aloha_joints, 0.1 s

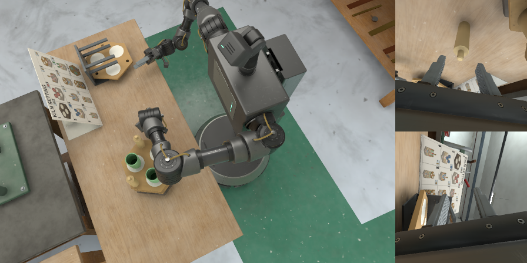R joints -22 65 -36 105 52 24 119, 427 -432 127, 91 36 20, -33 35 88, 47. L joints 96 1 -104 99 -54 -10 122, 489 -100 149, 18 -38 -91, 91 42 0, 58. Torso joints 750. Base. Camera 420 487 1495, -11 -31 -94, -93 37 -2
[1.677, 0.010, -1.822, 1.725, -0.942, -0.168, 2.128, 0.52, -0.380, 1.131, -0.635, 1.838, 0.912, 0.426, 2.075, 0.43, 0.750, 0.000, 0.000, 0.000]

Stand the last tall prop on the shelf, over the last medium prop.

[1.678, 0.011, -1.821, 1.725, -0.943, -0.168, 2.128, 0.52, -0.491, 1.120, -0.599, 1.864, 0.991, 0.322, 2.171, 0.43, 0.750, 0.000, 0.000, 0.000]
